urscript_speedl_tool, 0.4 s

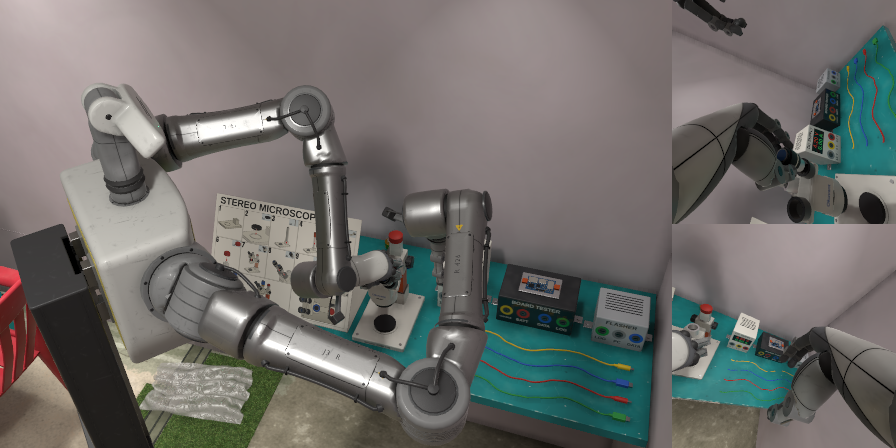R 165 933 1020, 0 100 0, 66 1 75, 69, tips 12 8 134, 26 94 136, 7 94 135, -11 44 71. L 39 1094 1165, 22 77 60, -91 38 -15, 22, tips 15 -30 134, 26 -68 135, 6 -68 136, -11 -47 60. Base. Camera 1362, -4 62 78, 100 7 0

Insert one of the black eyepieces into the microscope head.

speedl(in_tool([0.000, 0.000, 0.000, 0.00, 0.00, 0.00]), a=5) # right
rq_move(84) # right
set_thumb([0.000, 0.000, 0.000]) # right
set_index([0.000, 0.000, 0.000]) # right
set_middle([0.000, 0.000, 0.000]) # right
set_ring([0.000, 0.000, 0.000]) # right
speedl(in_tool([0.001, 0.003, 0.004, 0.01, -0.01, 0.00]), a=5) # left
rq_move(237) # left
set_thumb([0.000, 0.002, 0.002]) # left
set_index([0.000, 0.000, 0.000]) # left
set_middle([0.000, 0.000, 0.000]) # left
set_ring([0.000, 0.000, 0.000]) # left
set_base([0.000, 0.000, 0.000])
